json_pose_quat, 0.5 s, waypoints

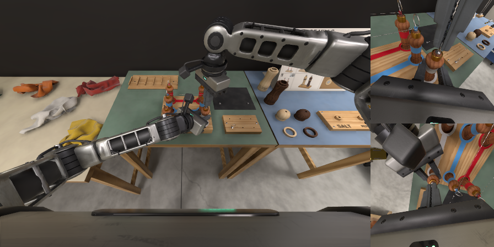R 436 -80 166, -3 -2 -100, 88 48 -3, 1. L 438 -80 90, 62 -63 -47, -71 -70 0, 27. Base. Head 0 55. Camera 112 0 491, 57 0 -82, 0 -100 0
{"right": {"position": [0.436, -0.080, 0.166], "rotation": [0.008, -0.512, -0.859, 0.015], "gripper": 0.001}, "left": {"position": [0.438, -0.080, 0.090], "rotation": [0.197, 0.791, -0.330, 0.477], "gripper": 0.027}, "base": [0.000, 0.000, 0.000], "head": [0.000, 0.959]}

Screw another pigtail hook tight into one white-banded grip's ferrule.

{"right": {"position": [0.436, -0.080, 0.163], "rotation": [0.017, -0.910, -0.414, 0.009], "gripper": 0.000}, "left": {"position": [0.438, -0.080, 0.089], "rotation": [0.196, 0.792, -0.330, 0.475], "gripper": 0.000}}
